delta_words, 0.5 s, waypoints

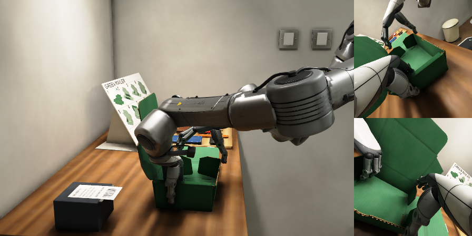R 73 379 1145, -17 98 5, -94 -18 29, 104, tips 8 -20 127, 25 122 129, 7 123 130, -12 123 125. L -12 431 964, -1 100 0, -24 0 -97, 29, tips 15 -32 136, 26 -78 137, 6 -77 138, -11 -74 134. Base. Camera 463, 0 22 98, 100 1 0

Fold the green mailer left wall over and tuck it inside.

R down 14 tipaway 0t500501500i500500500m500500500 L down 3 tipaway 0 close 15t506469490i499511498m500511497r499510497 B500500500
